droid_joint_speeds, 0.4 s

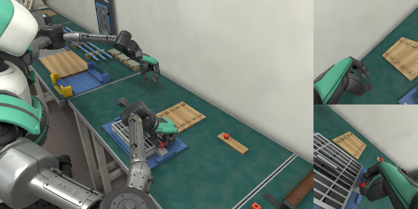R joints 83 53 -87 126 41 -69 66, 474 -90 64, 3 1 -100, 97 25 3, 11, tips 15 31 124, 24 57 125, 6 57 125, -10 43 56, -22 42 51. L joints 88 62 -79 110 56 -71 57, 568 240 122, 0 -1 -100, -100 -9 0, 18, tips 15 -30 125, 24 -64 125, 6 -63 126, -10 -40 66, -21 -39 59. Torso joints 214. Base. Camera 215 -658 670, 32 75 -58, 92 -40 -2

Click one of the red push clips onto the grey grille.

[-0.03, 0.00, -0.02, -0.01, -0.05, 0.02, 0.01, 1.00, 0.000, 0.000, 0.000, 0.000, 0.000, 0.000, 0.000, 0.000, 0.000, 0.000, 0.000, 0.000, 0.000, 0.000, 0.000, 0.00, 0.00, 0.00, 0.00, 0.00, 0.00, 0.00, 0.81, 0.000, 0.000, 0.000, 0.000, 0.000, 0.000, 0.000, 0.000, 0.000, 0.000, 0.000, 0.000, 0.000, 0.000, 0.000, 0.000, 0.000, 0.000, 0.000]
